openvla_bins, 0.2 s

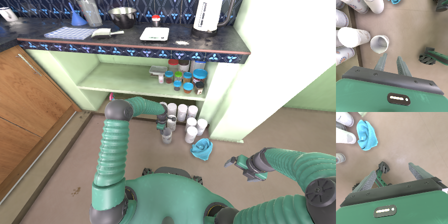R 374 322 602, 0 61 79, 82 45 -35, 110. L -39 149 884, 0 62 78, -32 74 -59, 35. Base. Head 8 52. Camera 1104, 0 -62 -79

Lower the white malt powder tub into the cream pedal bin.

128 128 128 128 128 128 255 134 140 160 128 128 128 81 128 128 128 128 128
